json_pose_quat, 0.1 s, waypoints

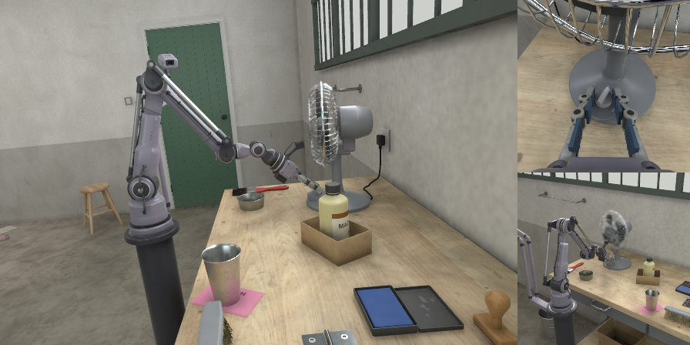R 538 80 961, 76 12 -64, 14 -99 -1, 30. Camera 377 -974 1297, -2 97 -25, 100 0 -9
{"arm": {"position": [0.538, 0.080, 0.961], "rotation": [0.034, -0.903, -0.064, -0.424], "gripper": 0.030}}

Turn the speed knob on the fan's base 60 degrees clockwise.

{"arm": {"position": [0.537, 0.083, 0.959], "rotation": [-0.049, -0.899, 0.122, -0.417], "gripper": 0.000}}
